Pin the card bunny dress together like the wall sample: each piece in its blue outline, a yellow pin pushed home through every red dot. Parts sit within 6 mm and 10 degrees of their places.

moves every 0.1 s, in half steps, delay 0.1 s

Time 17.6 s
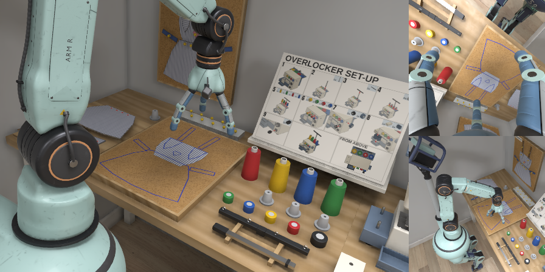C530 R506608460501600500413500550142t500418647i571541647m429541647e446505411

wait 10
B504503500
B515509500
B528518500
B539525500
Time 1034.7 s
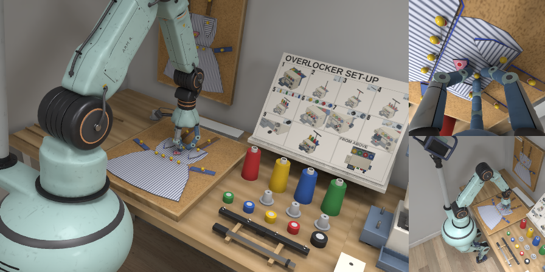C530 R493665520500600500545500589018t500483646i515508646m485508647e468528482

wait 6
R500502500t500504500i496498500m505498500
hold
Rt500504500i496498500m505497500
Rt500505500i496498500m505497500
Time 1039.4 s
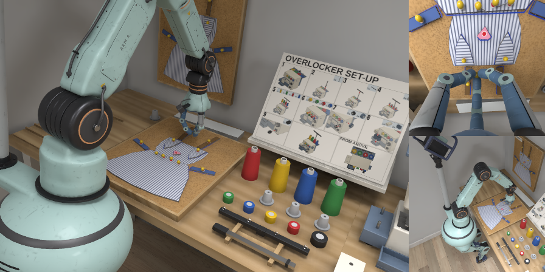C530 R502651524500600500449500586005t500489646i510505646m491505646e468524477

R511494506501464498500
R511494506501464498500
R511494506500464500500
R511494506500464500500
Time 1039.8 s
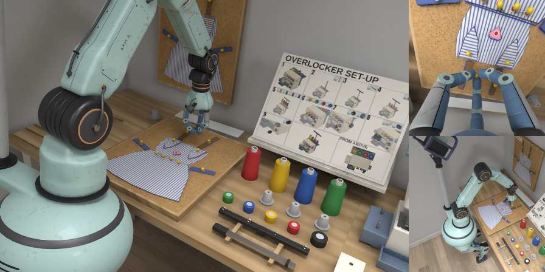C530 R504650525501600500428500569005t500489646i510505646m491505646e468525477

R511494509500462500500i490496495
R511494509501462498500
R513494510502464494500
R513494513505466491500
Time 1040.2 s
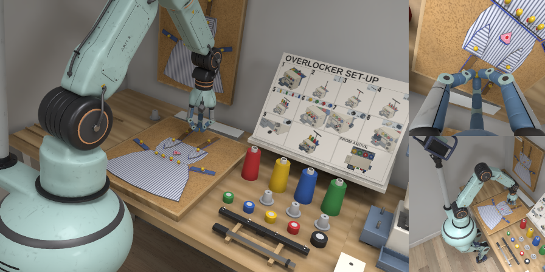C530 R507649527501600501411501546005t500489646i510506646m491505646e469525477

R512496517506468489500
R511498519507470485500
R513498520507470480500
R513498520507470478500
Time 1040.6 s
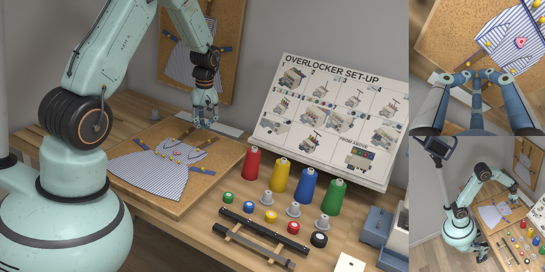C530 R510648531511599506403509523005t500489646i510506646m491505646e467524477

R514500521506472476500
R514500521506472476500
R514500521506472476500
R513498523504474475500
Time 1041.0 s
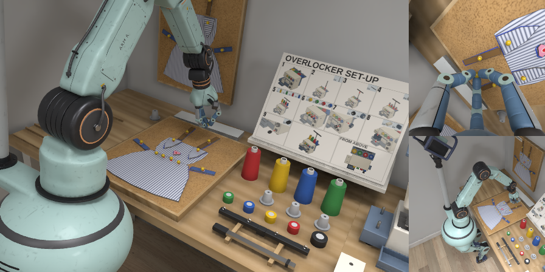C530 R513648536525596515403525502005t500489646i510506646m491505646e465524477

R513500523502474474500
R514502521504476472500
R516504522504478472500
R514508524504482472500
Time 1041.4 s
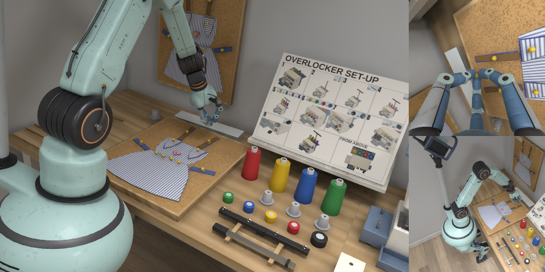C530 R517648541540589523411543486005t500489646i510506646m491505646e464525480

R514510524505484471500
R516512525506484469500
R516514528507486468500
R517516531508488466500
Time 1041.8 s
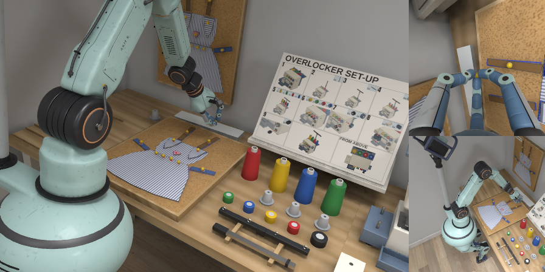C530 R520650546554578531425562477005t500489646i510506646m491505646e465529485

R518520532510490465500
R517524533512490464500
R517526531512492464500
R516526528511494466500
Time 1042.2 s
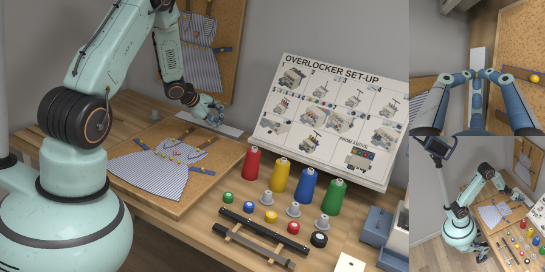C530 R524655553569559541445580478005t500489646i510506646m491505646e467540495

R518526529510494465500
R513522525509496469500
R511518519507496475500
R507512510505498484500
